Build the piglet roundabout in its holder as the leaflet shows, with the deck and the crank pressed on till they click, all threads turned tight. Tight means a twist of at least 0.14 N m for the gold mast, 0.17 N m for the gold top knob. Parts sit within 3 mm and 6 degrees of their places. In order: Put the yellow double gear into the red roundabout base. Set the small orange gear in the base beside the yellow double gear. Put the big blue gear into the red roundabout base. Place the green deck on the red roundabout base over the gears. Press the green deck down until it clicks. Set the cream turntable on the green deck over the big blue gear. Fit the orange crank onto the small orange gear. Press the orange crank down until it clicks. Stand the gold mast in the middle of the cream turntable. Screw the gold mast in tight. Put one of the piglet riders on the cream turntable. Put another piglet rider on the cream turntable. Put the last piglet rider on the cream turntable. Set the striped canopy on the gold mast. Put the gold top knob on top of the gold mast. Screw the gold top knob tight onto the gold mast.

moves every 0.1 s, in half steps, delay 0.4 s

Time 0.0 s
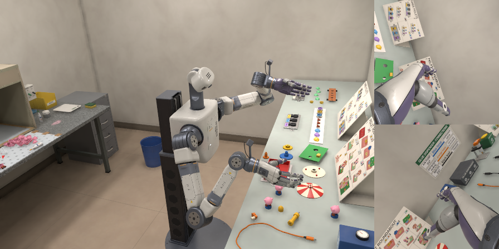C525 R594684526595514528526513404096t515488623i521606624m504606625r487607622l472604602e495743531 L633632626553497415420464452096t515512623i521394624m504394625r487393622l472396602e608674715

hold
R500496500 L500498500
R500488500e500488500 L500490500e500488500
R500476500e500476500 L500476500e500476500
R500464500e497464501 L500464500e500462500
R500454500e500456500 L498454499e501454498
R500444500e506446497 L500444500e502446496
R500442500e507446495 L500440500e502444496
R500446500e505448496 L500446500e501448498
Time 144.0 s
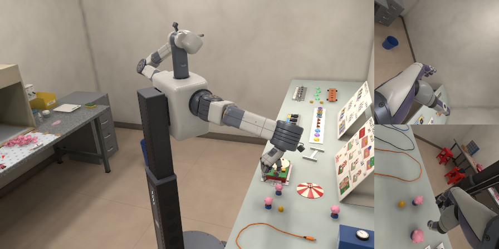C525 R580715556500600501410500456033t515513624i515580625m506543574r490540566l479539559e579633503 L509582743585497553549464420096t515512623i521394624m504394625r487393622l472396602e427620735

R497520496
R500510500
R501504498
hold
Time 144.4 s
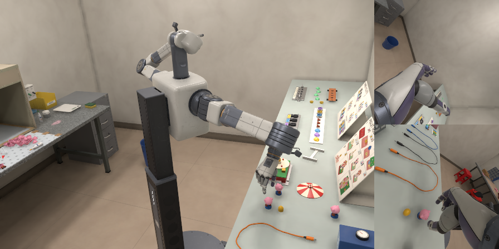C525 R575720544500600501431501428033t515513624i515580625m506543574r490540566l479539559e574632497 L509582743585497553549464420096t515512623i521394624m504394625r487393622l472396602e427620735

hold
hold
hold
R502522501
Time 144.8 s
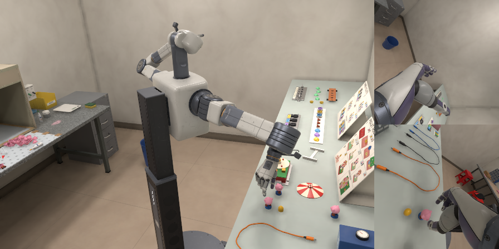C525 R575722544500600500432500426033t515513624i515580625m506543574r490540566l479539559e575633498 L509582743585497553549464420096t515512623i521394624m504394625r487393622l472396602e427620735

R502544501
R503556499
R503550499
R503544499
R500538500
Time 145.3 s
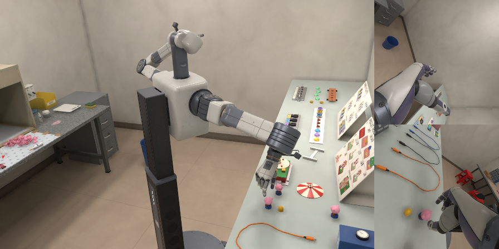C525 R575723544500600500432500427033t515513624i515580625m506543574r490540566l479539559e575633499 L509582743585497553549464420096t515512623i521394624m504394625r487393622l472396602e427620735

R500524500
hold
hold
Rt500506500i500495500
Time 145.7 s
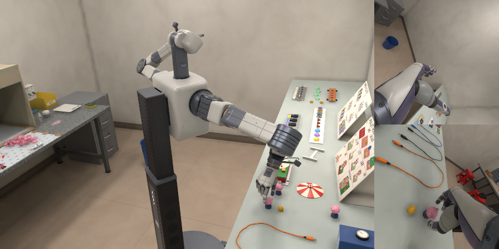C525 R576734544500600500432500426033t515513624i515580625m506543574r490540566l479539559e578638503 L509582743585497553549464420096t515512623i521394624m504394625r487393622l472396602e427620735

hold
Rt500506500i500495500
Rt500504500i500496500
Rt500503500i500496500
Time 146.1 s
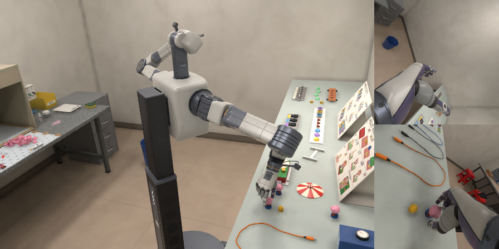C525 R576736544500600500432500426033t515514624i515580625m506543574r490540566l479539559e578639503 L509582743585497553549464420096t515512623i521394624m504394625r487393622l472396602e427620735

Rt500503500i500496500
Rt500503500i500496500
Rt500504500i500496500
Rt500499500i499500500
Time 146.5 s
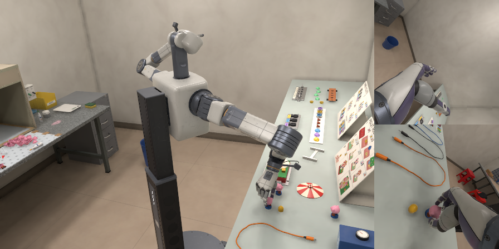C525 R576736544500600500432500426023t515521624i515573625m506543574r490540566l479539559e578639503 L509582743585497553549464420096t515512623i521394624m504394625r487393622l472396602e427620735

Rt500503499i500496499m500500499r500500499
Rt500508498i501492498m500500497r500500497l500500498
Rt501511498i502489498m500500497l501500497
Ri501490498m500500497r500500497
Rt501511498i501490498m500500497r500500497l501501497
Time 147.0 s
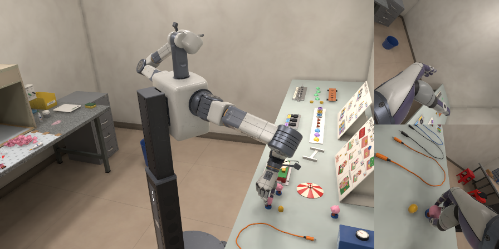C525 R576736544500600500432500426019t515523624i515571626m506543574r490540566l479539559e578639503 L509582743585497553549464420096t515512623i521394624m504394625r487393622l472396602e427620735

Rm500500497r500500497
Rm500500497r500500497l500500498
Rm500500497r500500497l500500498
hold
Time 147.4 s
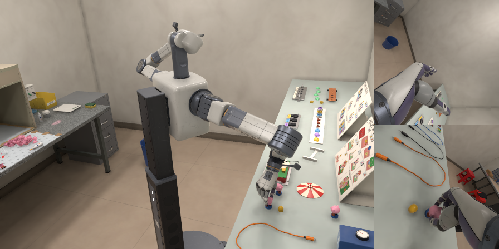C525 R576736544500600500432500426018t515524624i516569625m506543571r490540563l479539557e578639503 L509582743585497553549464420096t515512623i521394624m504394625r487393622l472396602e427620735

R499488502m500500497r500501498l500501498
R499470502
R500444500500502500500
R500426500500508500500m500501499r499501499l500501499
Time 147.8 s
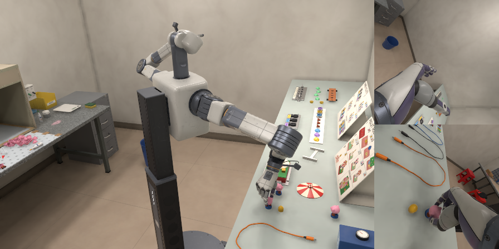C525 R576736544500600500432500426017t515524624i516569625m506543567r491540559l479540554e578639503 L509582743585497553549464420096t515512623i521394624m504394625r487393622l472396602e427620735

R501404498500514500500
R500384500500520500500
R502368501500524500500m500501499r500501499
R504364505499526502500
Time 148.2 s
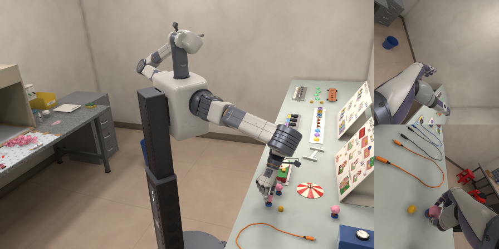C525 R576731544500600500432500427017t515524624i516569625m506543564r491541558l479541552e577637501 L509582743585497553549464420096t515512623i521394624m504394625r487393622l472396602e427620735

R522374518499528502500
R551396540499532502500e521478516
R580428562500532500500e553484546 Le502500501
R601462578499530502500e575490569
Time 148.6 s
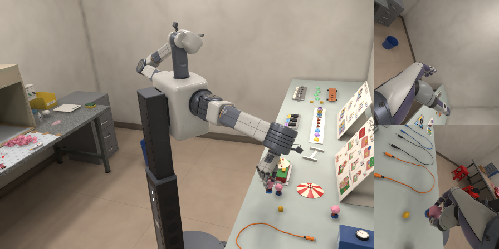C525 R576711544501600501424501435018t515524624i516569625m506545563r490542557l478541551e570630494 L509582743585497553549464420096t515512623i521394624m504394625r487393622l472396602e427620735

R608488586499526502500e581496583
R611498590500526500500
R603500592501526498500
R594500601501528498500
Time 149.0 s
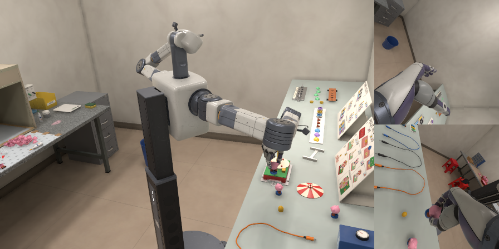C525 R583690550500600501413500451018t515524624i516569625m506545563r490542556l478541551e572625495 L509581743585497553549464420096t515512623i521394624m504394625r487393622l472396602e426619735

R576500614501528498500
R553502627501528498500
R531502636501526498500
R511500639501526498500
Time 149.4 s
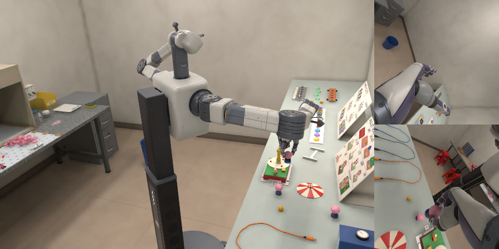C525 R603689566499600500406499466018t515524624i516569625m506545563r490542556l478541551e586625511 L510582743585497553549464420096t515512623i521394624m504394625r487393622l472396602e427620735

R499502640501526498500
R495504639501526498500
R494524632500528500500e512512597
R498554616500530500500
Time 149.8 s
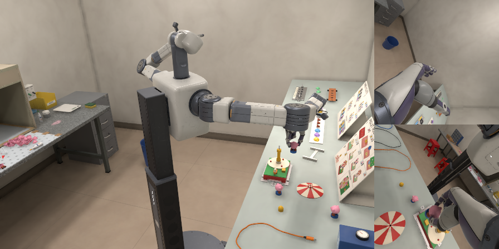C525 R615689588499600500401499483018t515524624i516569625m506545563r490542556l478541551e596627531 L510582743585497553549464420096t515512623i521394624m504394625r487393622l472396602e427620735

R499590583501532498500
R500614547501530498500
R499618515501524498500
R499602502503518499500
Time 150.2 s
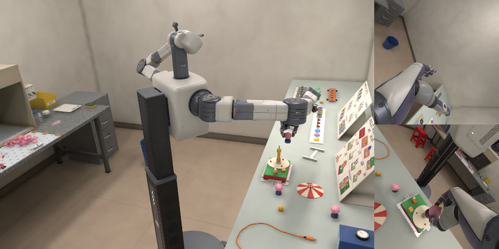C525 R614691617499600500400499503018t515524624i516569625m506545563r490542556l478541551e601630554 L509582743585497553549464420096t515512623i521394624m504394625r487393622l472396602e427620735

R499578497503512499500
R500554500
R500534500501502498500
R500520500
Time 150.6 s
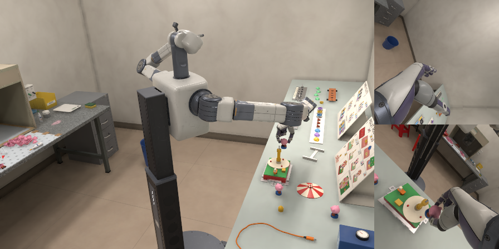C525 R614708626500600499402500519018t515524624i516569625m506545563r490542556l478541551e600638559 L509582743585497553549464420096t515512623i521394624m504394625r487393622l472396602e427620735

R500510500
R500504500
hold
hold
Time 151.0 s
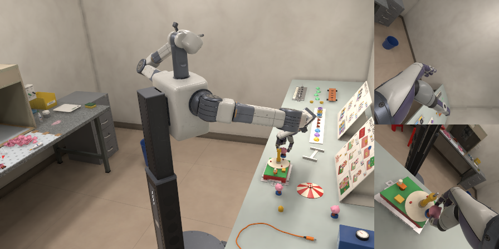C525 R614720626500600500403500524018t515524624i516569625m506545563r490542556l478541551e598644560 L509582743585497553549464420096t515512623i521394624m504394625r487393622l472396602e427620735

hold
hold
R500506500
R499510502502498501500
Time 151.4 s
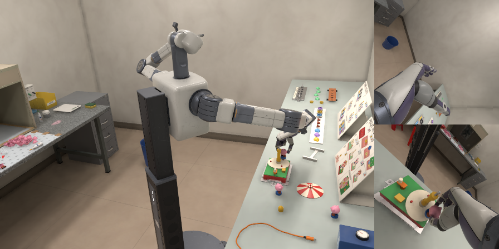C525 R614721626500600500403500525018t515524624i516569625m506545563r490542556l478541551e598645560 L509582743585497553549464420096t515512623i521394624m504394625r487393622l472396602e427620735

R499514502
R499514502
R500514500
R500512500
hold
Rt501508499i501492499r500501500
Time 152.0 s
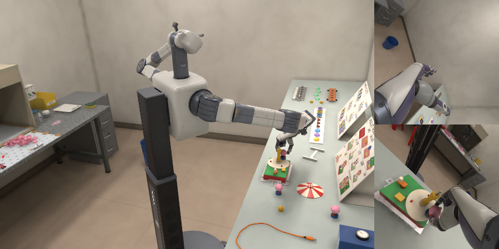C525 R614723626500600501403500524018t515524624i516569625m506545563r490542556l478541551e598646561 L509582743585497553549464420096t515512623i521394624m504394625r487393622l472396602e427620735

Rt500503500i500497500
R500502500t500499500i500501500r500499500
Rt500497500i500503500r500499500
Rt500495500i500505500
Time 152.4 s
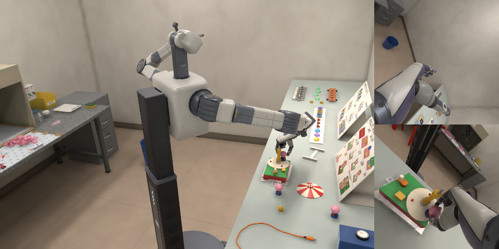C525 R614725626500600501403499524018t515524624i515569625m506545563r490542556l478541551e598647562 L509582743585497553549464420096t515512623i521394624m504394625r487393622l472396602e427620735

R500500500t500494500i500506500m500499505r500500503l500499501
Rm500498507r500499504l500498505
Rt500498500m500498508r500499507l500499504
Rm500500506
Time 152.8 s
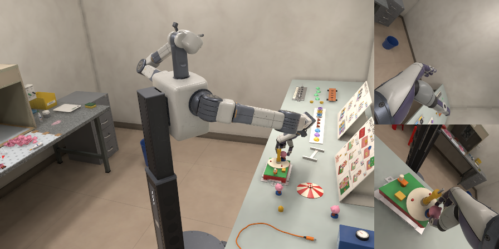C525 R614725626500600501403500524021t515522624i515571625m506545563r490542556l478541551e598647562 L509582743585497553549464420096t515512623i521394624m504394625r487393622l472396602e427620735

Rm500501504r500500504l501500502
hold
Rm500500502r500500502l500500502
Rl500500502
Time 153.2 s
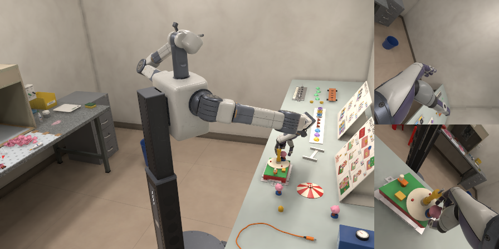C525 R614725626500600501403500524029t515517624i515577625m506543569r490541561l478540555e598647562 L509582743585497553549464420096t515512623i521394624m504394625r487393622l472396602e427620735

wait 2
R500480500l500500501
R501458498t500497500i500503500
R511442492500504500500
R523448478500512500500
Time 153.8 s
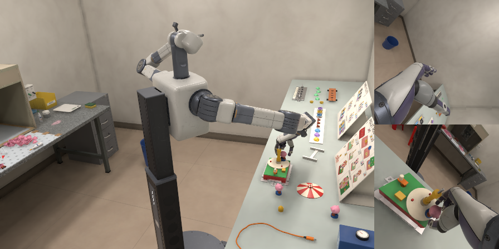C525 R614725626500600501403500524029t515516624i515577625m506543574r490541566l478540558e598647562 L509582743585497553549464420096t515512623i521394624m504394625r487393622l472396602e427620735

R548464455500524500500l501499500
R572482432500536500500
R588498413500544500500
R594504402500550500500
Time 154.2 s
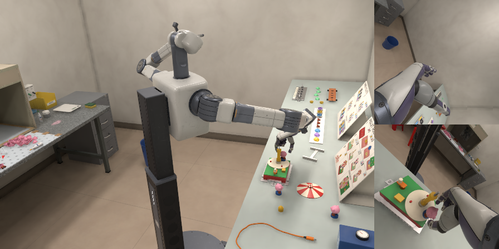C525 R615719625500600501403500524032t515515624i515579625m506543575r490541566l478540559e598644560 L509582743585497553549464420096t515512623i521394624m504394625r487393622l472396602e427620735

R591506394500552500500
R583504392500552500500
R572504384500552500500
R560504378500552500500
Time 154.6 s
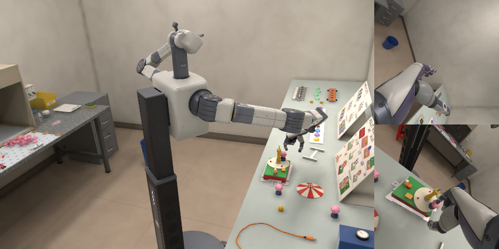C525 R626714615500600501410500543033t515514624i515580625m506543575r490541566l479539559e599642551 L509582743585497553549464420096t515512623i521394624m504394625r487393622l472396602e427620735

R540506367500552500500
R520506366498552499500
R501504365498550499500
R486504364500552500500e445476381
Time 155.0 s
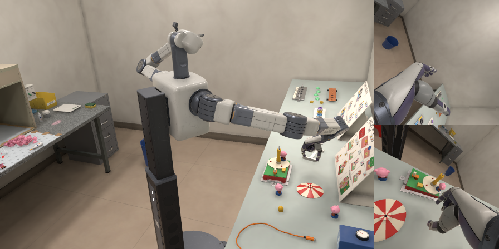C525 R642715595500600501429499571033t515514624i515580625m506543575r490541566l479539559e597642540 L509582743585497553549464420096t515512623i521394624m504394625r487393622l472396602e427620735

R478504365500550500500
R474504364500550500500
R475504363500550500500
R477504366500550500500
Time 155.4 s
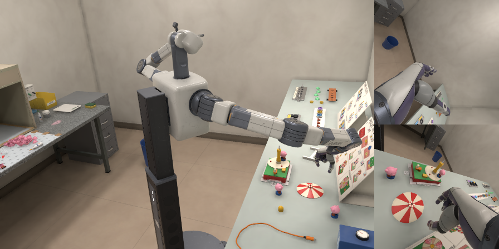C525 R647716570500600500457500590033t515514624i515580625m506543575r490541566l479539559e591641522 L510582743585497553549464420096t515512623i521394624m504394625r487393622l472396602e427620735

R488508376500548500500
R499512389499542502500
R504520428502528501500
R504528466500512500500
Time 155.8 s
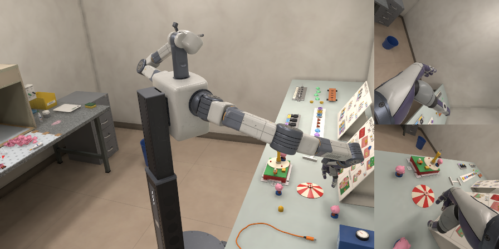C525 R643717544501600500489500599033t515514624i515580625m506543575r490541566l479539559e578636502 L509582743585497553549464420096t515512623i521394624m504394625r487393622l472396602e427620735

R502526492500504500500
R502516501
R500506500
R500502500
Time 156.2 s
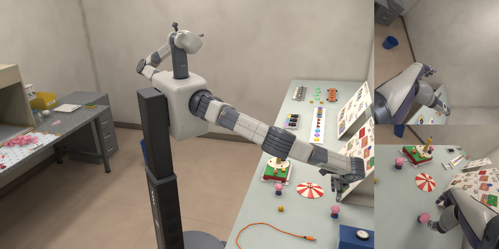C525 R642719523500600500516500599033t515514624i515580625m506543575r490541566l479539559e570634494 L509581743585497553549464420096t515512623i521394624m504394625r487393622l472396602e427620735

hold
hold
hold
R502522501500498500500
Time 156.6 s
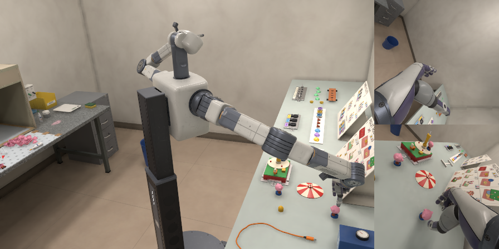C525 R642722522500600501517500598033t515514624i515580625m506543575r490541566l479539559e571636495 L509582743585497553549464420096t515512623i521394624m504394625r487393622l472396602e427620735

R502542501
R502556501497498501500
R503552499497498501500
R502546501
R500538500
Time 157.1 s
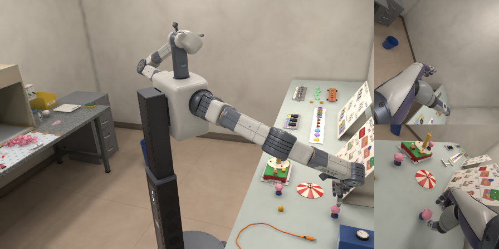C525 R642723522500600500517500599033t515514624i515580625m506543575r490541566l479539559e571636495 L509582743585497553549464420096t515512623i521394624m504394625r487393622l472396602e427620735

R498524499
hold
R500502500
Rt500505500i500495500
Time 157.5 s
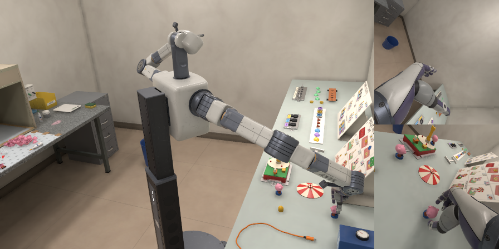C525 R642733522499600500516501599033t515514624i515580625m506543575r490541566l479539559e574642500 L510582743585497553549464420096t515512623i521394624m504394625r487393622l472396602e427620735

hold
Rt500505500i500495500
Rt500504500i500495500
Rt500504500i500495500
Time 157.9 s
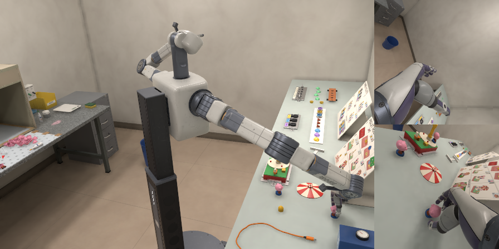C525 R642736522500600499516501599033t515514624i515580625m506543575r490541566l479539559e575644501 L509582743585497553549464420096t515512623i521394624m504394625r487393622l472396602e427620735

Rt500504500i500495500
Rt500504500i500495500
Rt500504500i500495500
Rt500502499i500497499
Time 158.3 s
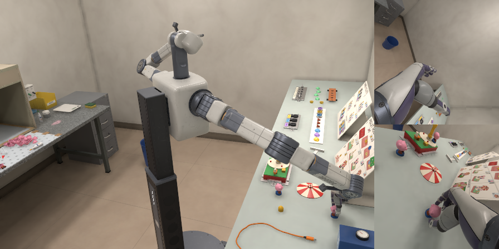C525 R642736522500600499516501599025t515519624i515574626m506543574r490541566l479539559e575644501 L509582743585497553549464420096t515512623i521394624m504394625r487393622l472396602e427620735

Rt500506498i500493498m500500498r500500499l500501499
Rt501511497i501489497m500500497r500500497l500500497
Rt501512498m500500497
Rm500500497r500500497l501500497
Ri502489497m500500497r500500497
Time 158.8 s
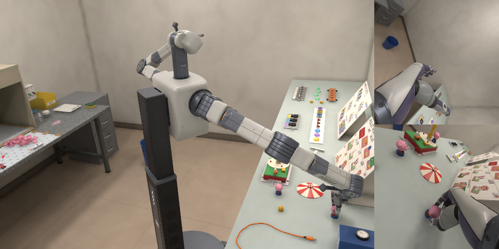C525 R642736522500600499516501599019t515522624i515569626m506543574r490541566l479539559e575644501 L509582743585497553549464420096t515512623i521394624m504394625r487393622l472396602e427620735

Rm500500497l501501498
Rm500500497r500500497l500500498
hold
Ri501490498m500500497r500500497l500500498
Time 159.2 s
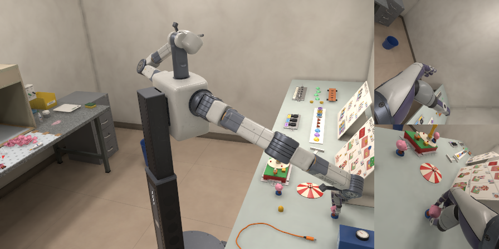C525 R642736522500600499516501599018t515523624i515569625m506544570r490540562l479539556e575644501 L509582743585497553549464420096t515512623i521394624m504394625r487393622l472396602e427620735

R499490502
R497472505500496500500m500500497r499501498l500501499
R492460519501484498500
R483460541501462498500
R475472566500444500500m500501499r500501499l500501499
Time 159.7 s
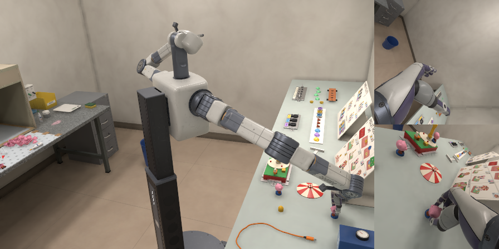C525 R642736522500600499516501599018t515523624i516568625m506544567r491540559l479539553e575644501 L509582743585497553549464420096t515512623i521394624m504394625r487393622l472396602e427620735

R471482582499430502500
R469488585499426502500
R466488586501424503500r500501499l500501500e535502541
R464488585502424501500e536498544
